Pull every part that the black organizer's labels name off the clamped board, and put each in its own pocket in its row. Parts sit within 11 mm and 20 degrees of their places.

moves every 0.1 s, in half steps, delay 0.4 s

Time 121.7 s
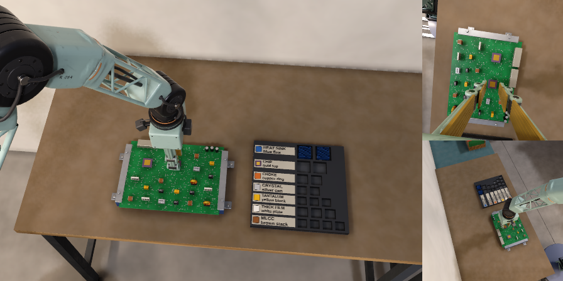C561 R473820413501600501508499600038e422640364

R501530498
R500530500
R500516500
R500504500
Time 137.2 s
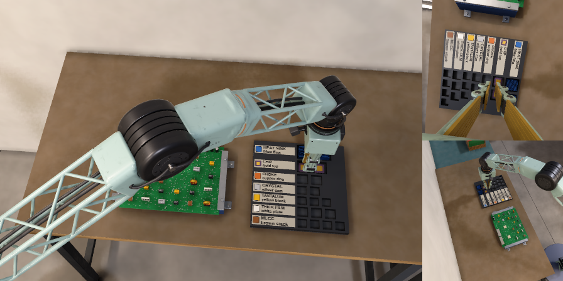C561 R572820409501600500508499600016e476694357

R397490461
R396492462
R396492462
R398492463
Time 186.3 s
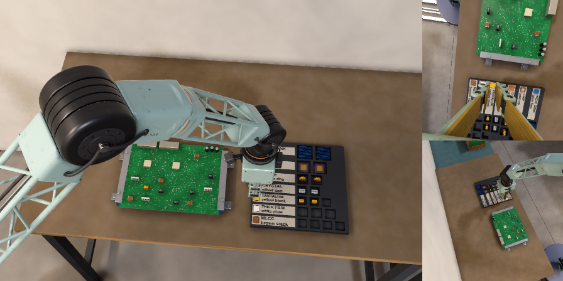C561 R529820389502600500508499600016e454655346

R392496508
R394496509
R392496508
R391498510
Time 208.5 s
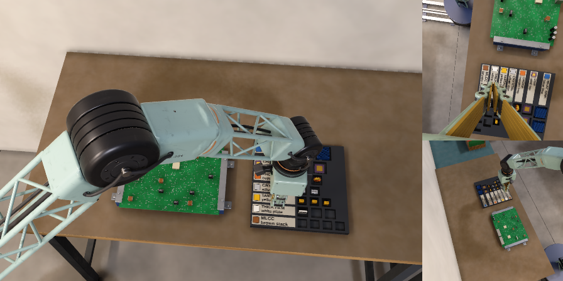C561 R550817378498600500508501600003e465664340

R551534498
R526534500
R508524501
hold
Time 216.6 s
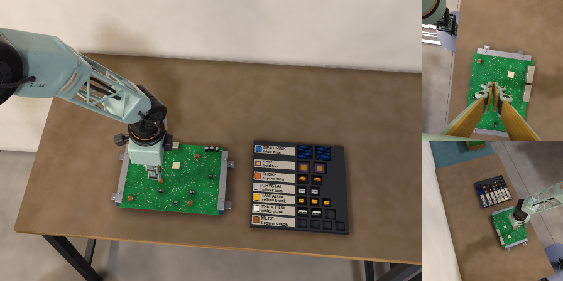C561 R463815398498600500508500600003e415631354

R613504479
R613504479
R613504481
R613504481
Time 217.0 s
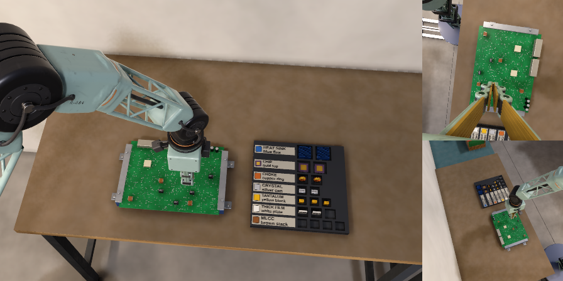C561 R486816394498600500508500600003e429637351

R613504481
R613504481
R613506479
R613506479
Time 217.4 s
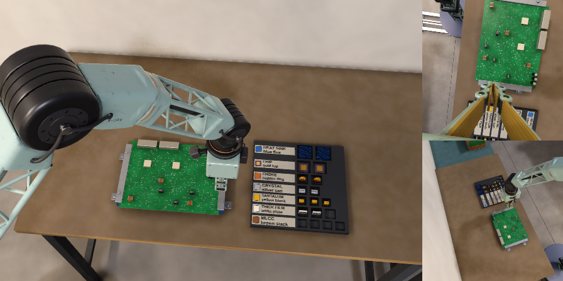C561 R510816389498600500508500600003e442645347

R611504480
R613504479
R613506481
R613506481
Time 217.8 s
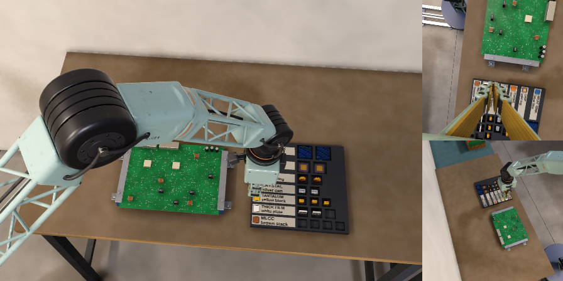C561 R534817385497600500508501600003e454655344

R613506481
R615506479
R610508482
R594518483
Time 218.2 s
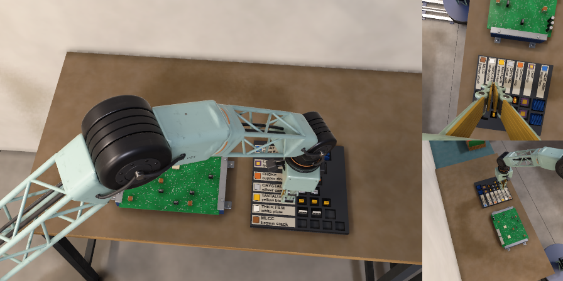C561 R558817381497600500508501600003e467668341

R573530487
R544534495
R520530500
R504520502
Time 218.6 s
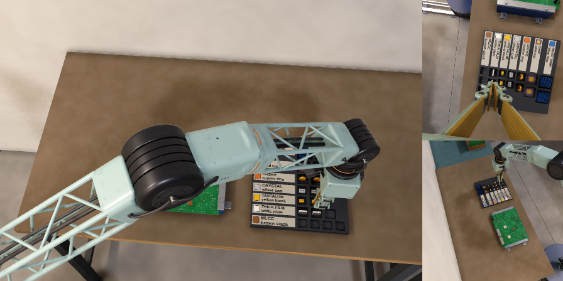C561 R581818376497600500508501600003e480686339

hold
hold
hold
hold
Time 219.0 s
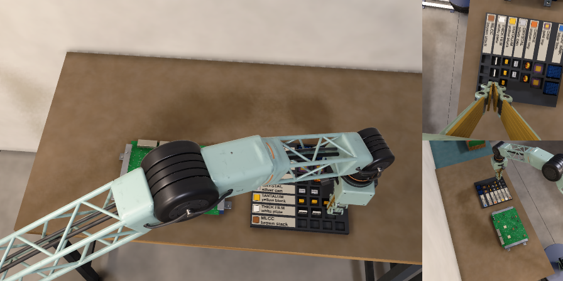C561 R589825375499600500508500600003e487698338

hold
R500512500
R502524501
R502530501
R500524500
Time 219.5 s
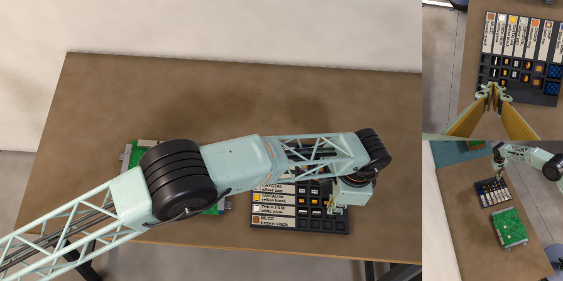C561 R589825375500600500508500600003e486697338

R500518500
R500514500
R500508500
R500502500500500500510
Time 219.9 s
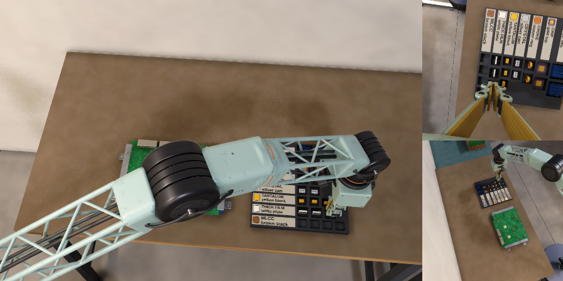C561 R589829375499600500508500600003e487700338

R500500500500500500507
hold
R500500500
R500498500
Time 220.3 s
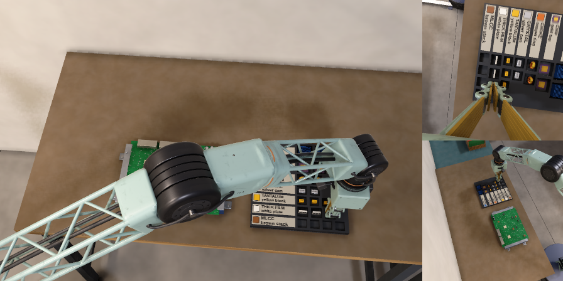C561 R589832375500600500508500600003e488701339

R500488500
R497472501
R486456507
R468448515500500500507
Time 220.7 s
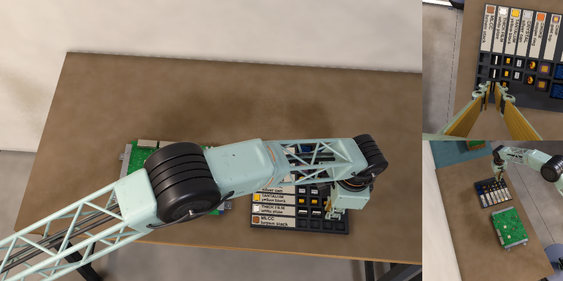C561 R589832375500600500508500600013e488701339

R440458529
R413478541
R399492548
R397492548
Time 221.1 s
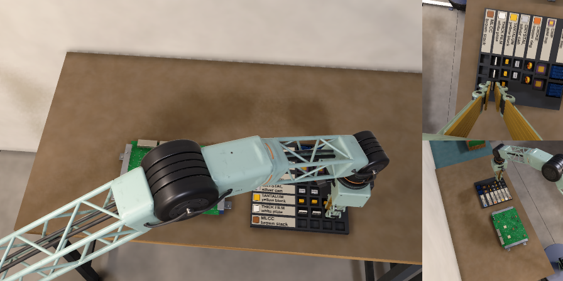C561 R587825376500600500508500600013e484693339

R397492548
R397494548
R395496549
R397496548
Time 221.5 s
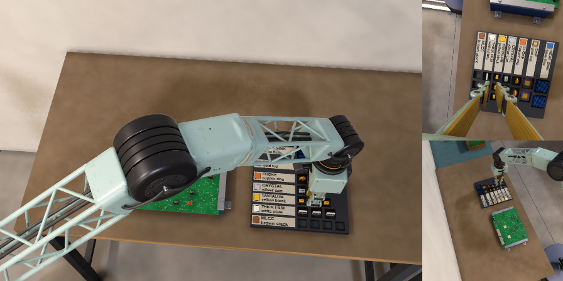C561 R572821384501600500508500600020e475680342

R397496548
R399494548
R397494548
R397496548
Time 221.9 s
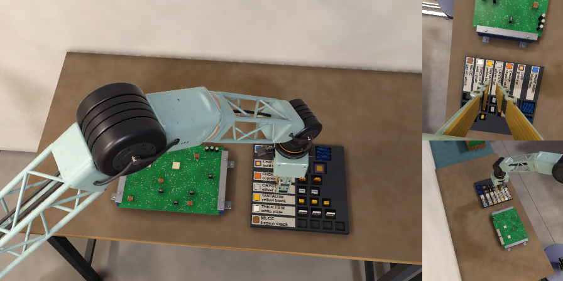C561 R550820394502600500508500600020e463667349

R399496548
R396496549
R396494549
R399496548
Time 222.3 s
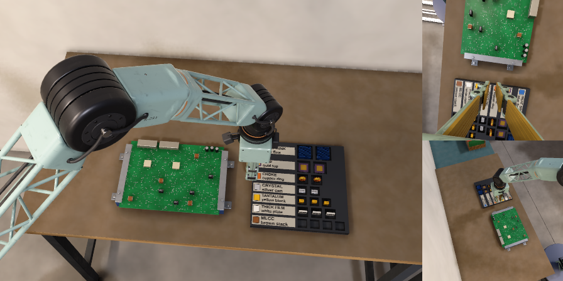C561 R527819404502600500508500600020e451658355

R410502542
R424508535
R453516524
R480520511
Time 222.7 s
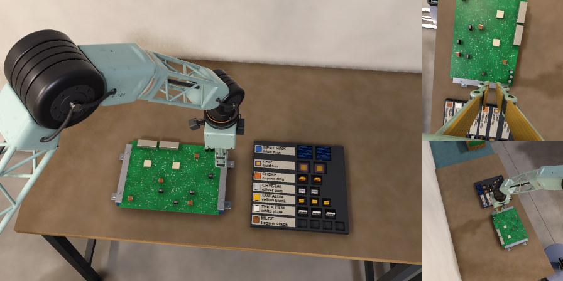C561 R503818415502600500508500600020e436649363

R497514503
R500506500
hold
hold
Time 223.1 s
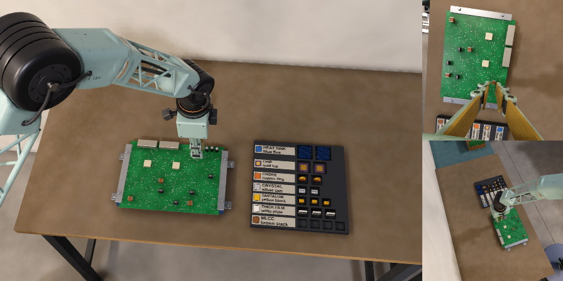C561 R489819421501600499508501600020e430648367

hold
hold
R500514500
R500528500
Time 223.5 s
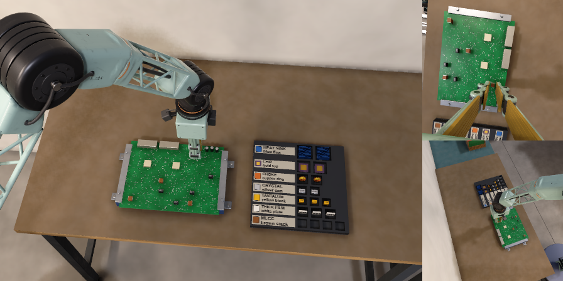C561 R489821421500600500508500600020e431649368

R500530500
R500516500
hold
R500502500
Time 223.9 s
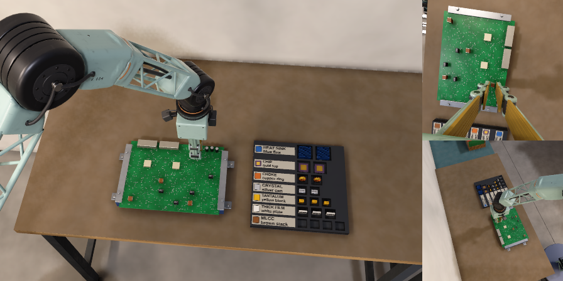C561 R489822421500600500508500600020e432650368

R500500500500500500480
hold
hold
hold
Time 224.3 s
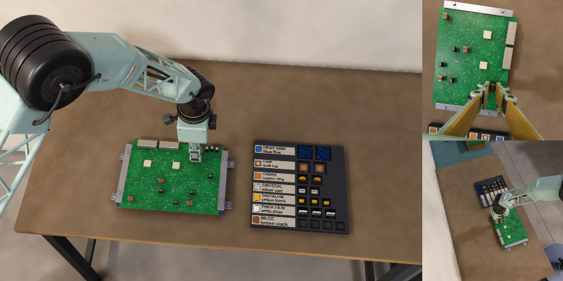C561 R489826421500600500508500600020e433652369

hold
hold
hold
R500494500
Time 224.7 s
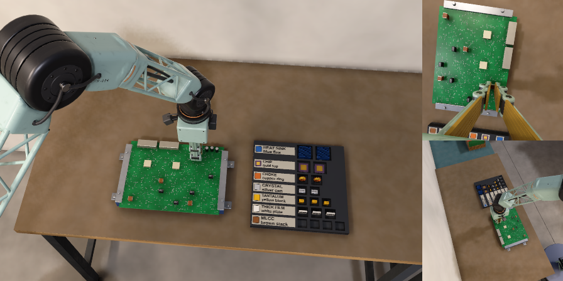C561 R489826421500600500508500600011e433652369

R500484500
R500468500
R503460497
R522460483
R544466469
R567482455
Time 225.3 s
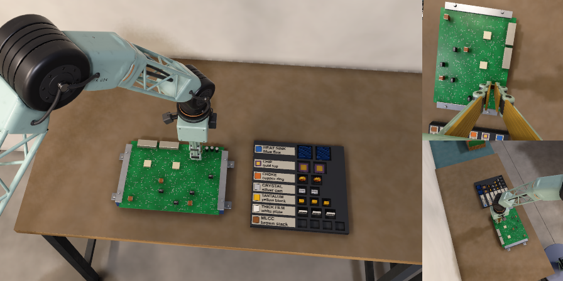C561 R489823421500600500508500600011e432650368

R584496446
R590506441
R591506439
R590504436
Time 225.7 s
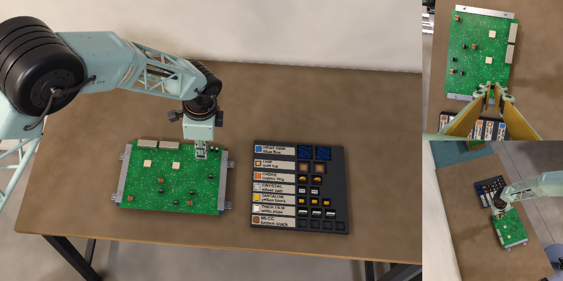C561 R495816417500600500508500600011e432647364

R590504436
R591506439
R591506439
R591504439
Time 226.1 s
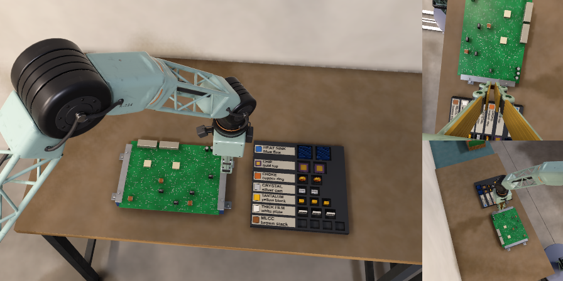C561 R514817404498600500508500600011e443651356

R589504438
R589506438
R589506438
R589506440
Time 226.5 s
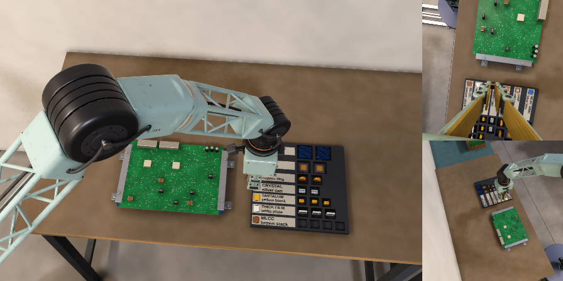C561 R533818391498600500508500600011e454657348

R587508444
R573518451
R555528463
R530532480
